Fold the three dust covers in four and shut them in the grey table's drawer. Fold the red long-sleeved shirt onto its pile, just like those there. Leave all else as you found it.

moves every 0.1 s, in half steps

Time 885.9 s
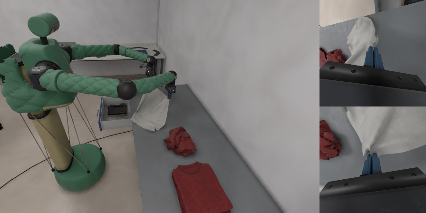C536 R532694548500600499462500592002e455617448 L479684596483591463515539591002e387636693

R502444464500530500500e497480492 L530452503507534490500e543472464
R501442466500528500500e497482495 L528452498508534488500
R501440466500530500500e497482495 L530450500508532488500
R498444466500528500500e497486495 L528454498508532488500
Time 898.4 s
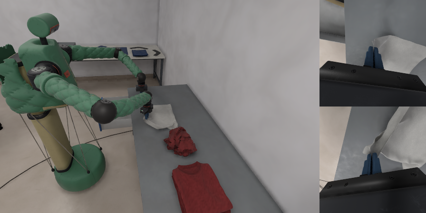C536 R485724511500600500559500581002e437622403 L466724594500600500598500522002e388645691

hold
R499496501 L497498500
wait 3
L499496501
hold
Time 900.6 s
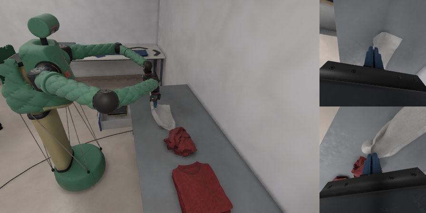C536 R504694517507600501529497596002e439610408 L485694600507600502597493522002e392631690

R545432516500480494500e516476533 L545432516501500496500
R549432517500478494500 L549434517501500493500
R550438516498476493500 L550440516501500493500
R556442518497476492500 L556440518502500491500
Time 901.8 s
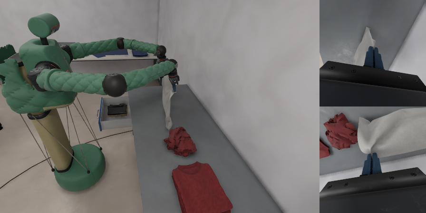C536 R541660527521598504479501598002e447598426 L522661610521598505595479521002e403614677

R563446519497474489500e525498568 L565444518502500491500
R563446519495474490500 L562446518502500491500
R559448518497476492500 L559450518502500491500
R549456514497480492500 L549456517502500491500
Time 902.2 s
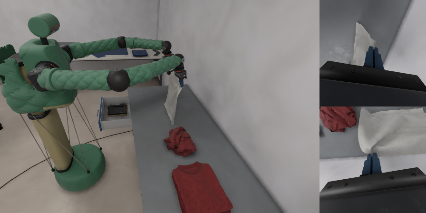C536 R554650530527596505462505592002e449595436 L535650614526596506594473521002e408610670

R533466511498486493500 L533468511
R516480506 L514482505501498496500
L503490503
R497496500
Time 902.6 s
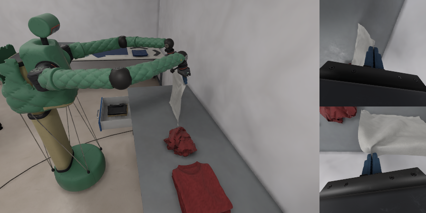C536 R559646532529596506456507590002e450595439 L541646615529596507593471521002e410608667

hold
hold
hold
hold
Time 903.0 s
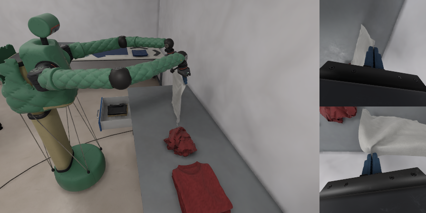C536 R559646532529596506456507590002e450595439 L541646615529596507593471521002e410608667

hold
hold
hold
R496496502500498500500
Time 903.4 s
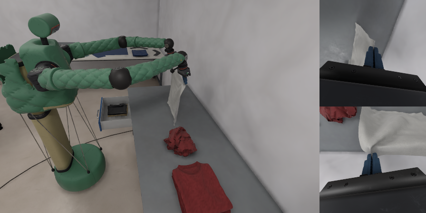C536 R559646532529596506456507590002e450595439 L541646615529596507593471521002e410608667

hold
R497496500
hold
hold
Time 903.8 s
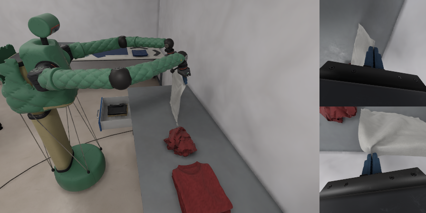C536 R559646531529596507455507589002e450595439 L541646615529596507593471521002e410608667

R497510503 L499510501
R500526503 L499528501e517522478
R499548501 L497550500e513528482
R492558500e513534522 L492556500
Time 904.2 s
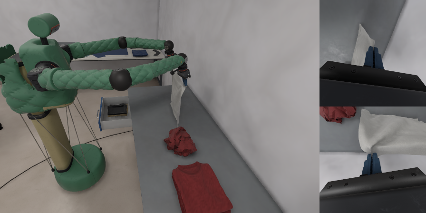C536 R560652532529596507456507589002e451597439 L541652615529596507593471521002e410610667

R474562496499500501500 L476558497499500501500
R458550492500500503500 L458550492497500503500
R441536488499500507500 L441540488497502506500
R431526484498500509500 L431528487498502509500
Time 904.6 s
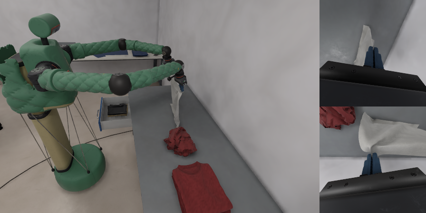C536 R553663530527596506456506589002e450601433 L534664614527596506594473521002e407616672

R424516486496500510500e498510487 L427516486498500511500
R425512484496500513500e497504489 L425512484496500513500
R427512486498500514500 L425514484496500513500
R430516486496500513500 L430518486496500513500
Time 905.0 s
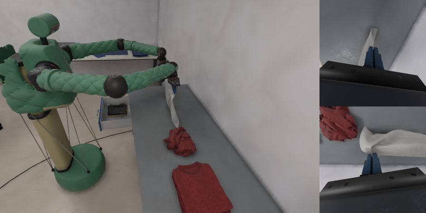C536 R538667527519598504455505589002e447601426 L519667610519598504596480521002e402618679

R433524488498500511500 L434526487498500511500e495520509
R436530488498500509500 L437530487498500509500e493520510
R441538488 L440538489497500506500e493522510
R441548488499500504500 L441548491499500504500
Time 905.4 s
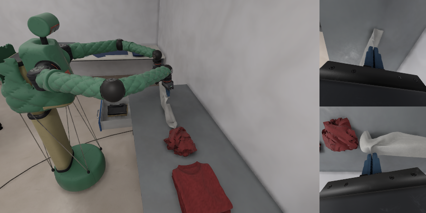C536 R525674524514599503455504589002e444603419 L507674608513599503597486522002e398621684

R444548488499500504500 L446548489499500504500
R446550489499500504500e503524497 L447550487499500504500
R447550487499500504500e501522496 L447550490499500504500
R447550490500500506500e501526496 L446552489499500504500
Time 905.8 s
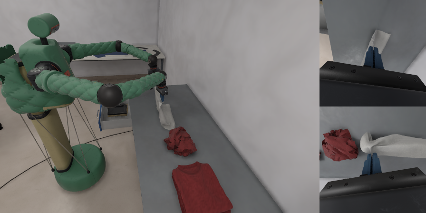C536 R515685521511599502455503589002e442606414 L496685605511599502597489522002e394626688

R446550489500500506500e501530496 L444550490499500504500
R446550489499500504500 L446550489499500504500
R446550489499500504500 L446550489497500506500
R446548492499500504500 L446550489497500506500
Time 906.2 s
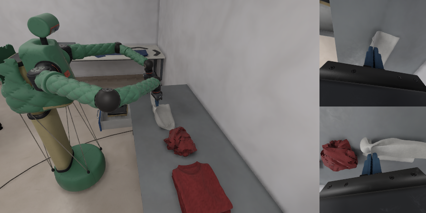C536 R504695519508600502455502589002e441611409 L485695603508600502597492522002e391631691

R446550489499500504500 L447550490499500504500
R446550489499500504500 L446552489499500504500
R446550489499500504500e500524497 L446548489499500504500
R446550489499500504500e500522500 L444552490499500504500e493528502
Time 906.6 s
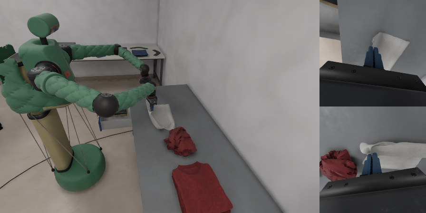C536 R494706517505600501455501589002e439616406 L475706600505600501597495522002e387637693

R446550489499500504500e501528501 L446550489499500504500
R446550489499500504500e501530501 L446550489499500504500
R446550489499500504500e501526501 L446552489499500504500
R447546490499498504500 L447550490499500504500
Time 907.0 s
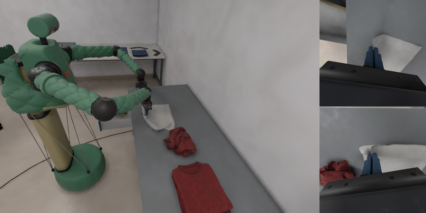C536 R484716515502600500455501589002e437619403 L465716598502600500598498522002e384642695

R454540491 L457540491499500504500
R468528493500500503500 L468526493
R481514497 L481514497
hold
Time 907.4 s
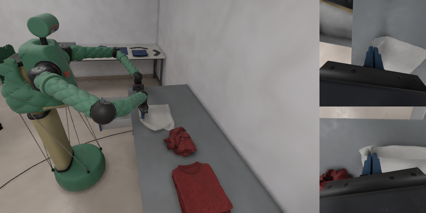C536 R476724513500600500455500589002e436623402 L458724597500600500598500522002e382645696

R497496500
hold
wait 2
R499494501 L499494501
R506488503 L509486502
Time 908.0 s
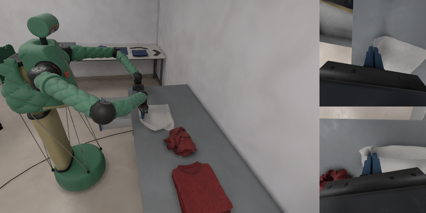C536 R476724513500600500455500589002e436623402 L458724597500600500598500522002e382645696

R517478505 L520476505
R529464507 L534464507
R539456508 L547456510
R546460509 L556458510
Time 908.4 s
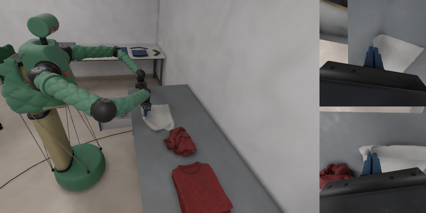C536 R483717514500600500455500589002e437621403 L466717598500600500598500522002e385643695

R549470509500502500500e519492533 L557470511e532488473
R553484510499504499500e525496538 L562484512e536490468
R557494511499506499500e523504540 L569494513
R559504509500506500500e525516544 L569502513
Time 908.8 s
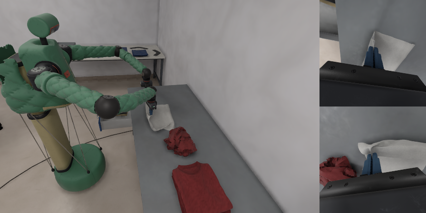C536 R495715516500600500457500590002e440619408 L480714600500600500598500522002e390640690

R560506511500508500500e527518548 L569504513
R561508509501508499500e525518547 L570504512
R560508511500506497500e527516551 L569508513
R559514509499506499500 L567512512
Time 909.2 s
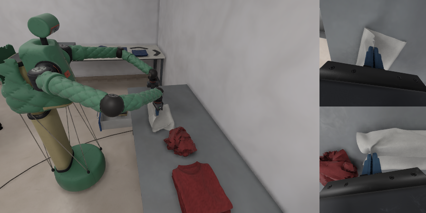C536 R508717518500600500462500592002e444621414 L494716603500600500598500522002e396641683

R554518511499506499500 L564518512
R552528511500508500500 L562528512
R550530510501508499500 L557534511
R549536509501506499500 L557538511
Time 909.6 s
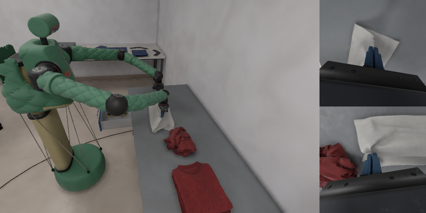C536 R518723520499600500466500594002e447625422 L506722605499600500598501522002e402644676

R544540507500506497500e520534556 L554542511
R542542508499506499500e522536563 L552544511
R542542508499506499500e521538564 L552542511
R540544509500508500500 L553544510
